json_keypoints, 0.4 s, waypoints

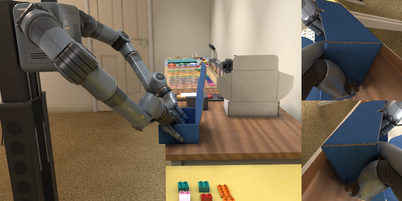R 541 -84 802, 62 -6 -79, 5 100 -3, 5, tips 15 35 123, 24 56 122, 6 56 123, -13 56 120. L 549 141 803, 63 3 -78, 2 100 6, 6, tips 14 -33 124, 24 -55 124, 6 -55 124, -13 -56 120. Base. Camera 512 -1220 1247, -7 97 -25, 100 6 -4
{"right": {"points": [467.2, -77.5, 895.9, 540.4, -96.8, 802.0, 541.8, -72.2, 801.2], "thumb": [15.1, 35.1, 122.6], "index": [24.4, 56.1, 122.4], "middle": [5.6, 56.4, 123.3], "ring": [-13.4, 56.4, 120.5]}, "left": {"points": [472.9, 136.7, 896.2, 548.8, 153.5, 803.9, 548.4, 127.9, 802.5], "thumb": [13.6, -33.1, 124.0], "index": [24.2, -55.3, 124.3], "middle": [5.6, -55.3, 124.3], "ring": [-13.4, -56.3, 119.8]}, "base": [0.0, 0.0, 0.000]}

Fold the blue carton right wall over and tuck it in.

{"right": {"points": [471.4, -80.6, 882.1, 545.1, -96.5, 788.2, 546.0, -76.5, 787.7], "thumb": [18.3, 51.2, 117.5], "index": [24.5, 52.2, 121.1], "middle": [5.6, 53.1, 122.2], "ring": [-13.4, 54.3, 119.6]}, "left": {"points": [474.7, 146.9, 911.5, 548.1, 157.2, 816.1, 547.8, 128.8, 817.0], "thumb": [14.7, -31.1, 124.1], "index": [24.3, -58.0, 124.4], "middle": [5.6, -58.0, 124.4], "ring": [-13.5, -59.1, 119.8]}}
